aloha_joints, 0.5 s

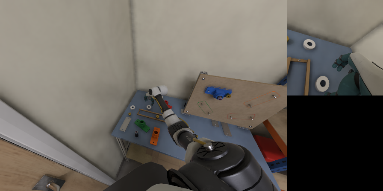R joints 28 25 74 34 -67 -19, 572 -395 905, 0 0 -100, 98 20 0, 62, tips 15 8 125, 24 85 125, 6 85 125, -10 40 66, -22 39 59. Torso joints 434. Base. Head -30 42. Camera 66 -46 1544, 64 -37 -67, -50 -87 0
[0.488, 0.431, 1.285, 0.593, -1.178, -0.340, 0.65, 0.015, 0.008, 0.125, 0.024, 0.085, 0.125, 0.006, 0.085, 0.125, -0.010, 0.040, 0.066, -0.022, 0.039, 0.059, 0.434, 0.000, 0.000, 0.000, -0.521, 0.732]

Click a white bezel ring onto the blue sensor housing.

[0.501, 0.402, 1.146, 0.597, -1.070, -0.415, 0.65, 0.015, 0.008, 0.125, 0.024, 0.085, 0.125, 0.006, 0.086, 0.125, -0.010, 0.040, 0.066, -0.021, 0.039, 0.059, 0.434, 0.000, 0.000, 0.000, -0.520, 0.732]
